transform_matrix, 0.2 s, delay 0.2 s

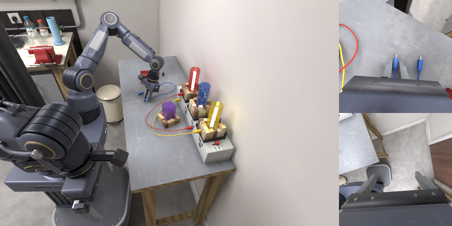R 313 -369 294, 14 0 -99, 0 -100 0, 110. L 368 310 16, -28 -20 -94, -56 83 0, 17. Base. Camera 452 -573 754, 5 72 -70, 100 -3 4
right matrix: 0.990 -0.001 0.140 0.313 -0.001 -1.000 0.002 -0.369 0.140 -0.002 -0.990 0.294; gripper: 0.110
left matrix: -0.776 -0.564 -0.282 0.368 -0.529 0.826 -0.196 0.310 0.343 -0.002 -0.939 0.016; gripper: 0.017
base: 0.000 0.000 0.000

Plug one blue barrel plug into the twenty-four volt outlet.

right matrix: 0.990 -0.001 0.140 0.313 -0.002 -1.000 0.003 -0.369 0.140 -0.003 -0.990 0.294
left matrix: -0.776 -0.565 -0.280 0.368 -0.530 0.825 -0.196 0.311 0.342 -0.003 -0.940 0.022; gripper: 0.000
